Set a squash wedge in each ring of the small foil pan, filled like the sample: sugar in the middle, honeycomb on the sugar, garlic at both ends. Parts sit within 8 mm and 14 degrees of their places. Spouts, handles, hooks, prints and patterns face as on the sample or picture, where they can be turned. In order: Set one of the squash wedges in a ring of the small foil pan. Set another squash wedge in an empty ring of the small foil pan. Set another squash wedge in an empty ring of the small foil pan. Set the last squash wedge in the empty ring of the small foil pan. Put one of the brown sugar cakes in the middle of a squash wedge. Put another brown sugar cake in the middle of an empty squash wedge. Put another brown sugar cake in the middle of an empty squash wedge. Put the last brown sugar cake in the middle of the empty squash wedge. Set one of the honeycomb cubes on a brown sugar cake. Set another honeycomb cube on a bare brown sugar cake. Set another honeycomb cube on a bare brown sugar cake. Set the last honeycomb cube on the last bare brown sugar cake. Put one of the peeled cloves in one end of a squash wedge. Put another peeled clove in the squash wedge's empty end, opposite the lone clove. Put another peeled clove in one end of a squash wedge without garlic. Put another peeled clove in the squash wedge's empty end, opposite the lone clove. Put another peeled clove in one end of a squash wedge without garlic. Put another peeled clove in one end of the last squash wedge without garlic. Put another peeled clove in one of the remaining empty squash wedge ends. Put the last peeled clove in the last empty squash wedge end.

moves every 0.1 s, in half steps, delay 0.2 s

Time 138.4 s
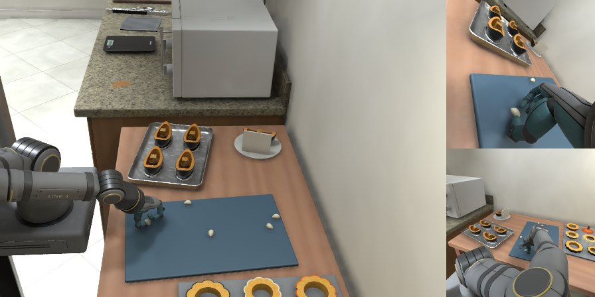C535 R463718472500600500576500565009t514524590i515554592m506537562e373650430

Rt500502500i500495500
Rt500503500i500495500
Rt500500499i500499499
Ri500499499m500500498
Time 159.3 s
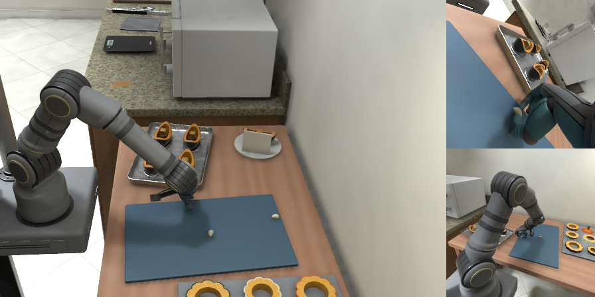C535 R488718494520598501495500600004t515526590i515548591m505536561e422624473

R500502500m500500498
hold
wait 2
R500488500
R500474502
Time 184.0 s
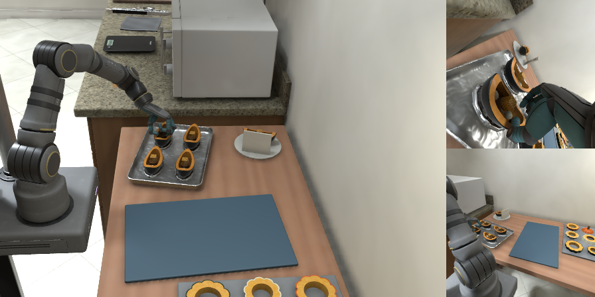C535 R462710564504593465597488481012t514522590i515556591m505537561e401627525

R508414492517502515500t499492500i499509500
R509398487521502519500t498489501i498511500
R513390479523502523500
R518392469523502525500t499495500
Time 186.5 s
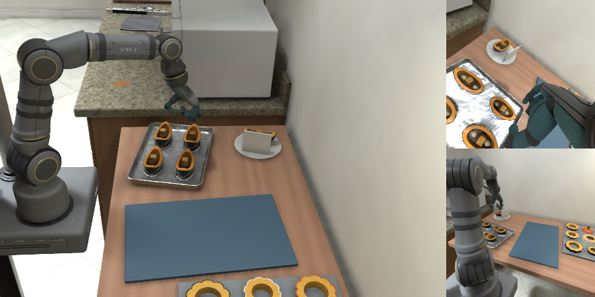C535 R479673535464593507591537482029t512511591i513568592m505537562e403616496

done
